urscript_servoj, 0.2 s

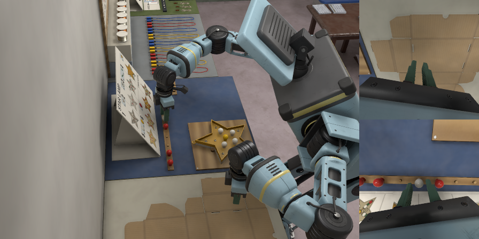R joints 126 26 -100 76 94 -82 29, 611 -158 37, 1 0 -100, -35 94 0, 35. L joints 139 80 -98 135 -82 94 -132, 361 338 112, -1 0 -100, 13 99 0, 16. Torso joints 323. Base. Camera 569 1186 1222, -1 -74 -67, -100 0 1
servoj([2.1912, 0.4550, -1.7475, 1.3335, 1.6470, -1.4229, 0.5112]) # right
rq_move(175) # right
servoj([2.4259, 1.3883, -1.7097, 2.3590, -1.4277, 1.6395, -2.3005]) # left
rq_move(217) # left
set_torso([0.323])
set_base([0.000, 0.000, 0.0000])

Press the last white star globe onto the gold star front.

servoj([2.1773, 0.4539, -1.7496, 1.3319, 1.6361, -1.4110, 0.5123]) # right
set_base([0.000, 0.000, 0.0001])
